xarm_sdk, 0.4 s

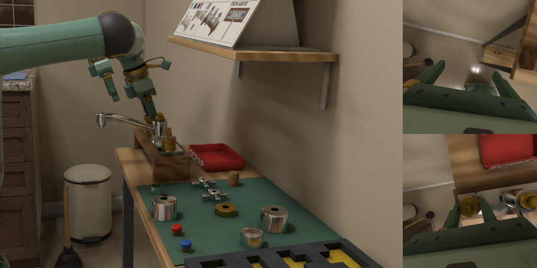R 553 53 97, 34 2 -94, 6 -100 0, 42. L 473 309 119, 34 0 -94, 0 -100 0, 110. Base. Camera 298 -1183 385, 30 92 -25, 95 -30 4
right.set_servo_cartesian([552.7, 53.3, 96.8, -179.9, -20.1, 3.3])
right.set_gripper_position(326)
left.set_servo_cartesian([473.5, 308.6, 119.5, 179.8, -20.0, -0.2])
left.set_gripper_position(850)
base.move(0.0, 0.0, 0.0)

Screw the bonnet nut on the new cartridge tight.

right.set_servo_cartesian([551.2, 53.1, 96.0, -180.0, -19.7, -50.4])
right.set_gripper_position(249)
left.set_servo_cartesian([473.3, 308.7, 119.5, 179.9, -20.0, -0.2])
base.move(0.0, 0.1, 0.0)
